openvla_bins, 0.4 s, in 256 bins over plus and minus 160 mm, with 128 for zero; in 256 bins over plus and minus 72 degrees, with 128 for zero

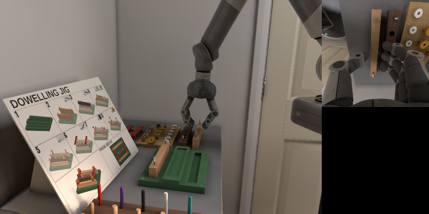R 150 62 1093, -7 97 23, -97 -11 20, 32, tips 0 -29 176, 30 26 178, 0 27 178, -30 27 178. Base. Camera 1243, 2 -97 -23

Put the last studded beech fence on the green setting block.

128 132 130 128 128 128 53 128 128 128 128 128 128 128 128 128 128 128 128 128 128 128
